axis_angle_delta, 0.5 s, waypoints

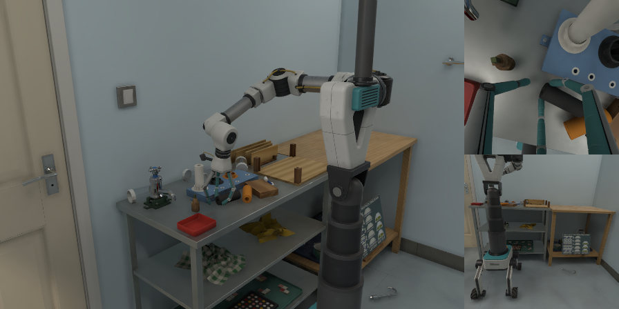R 484 153 840, 21 -3 -98, -16 -99 -1, 47, tips 0 -35 200, 24 13 200, -24 13 200. Base. Camera -604 1181 1506, 66 -68 -30, -72 -69 -1

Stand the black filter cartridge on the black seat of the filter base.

position: 0.1 0.4 3.0; rotation: 0.03 0.50 -0.86 3.9; gripper: 3.3; thumb: 0.0 0.0 0.0; index: -0.4 -0.1 -0.1; middle: 0.5 0.0 -0.1
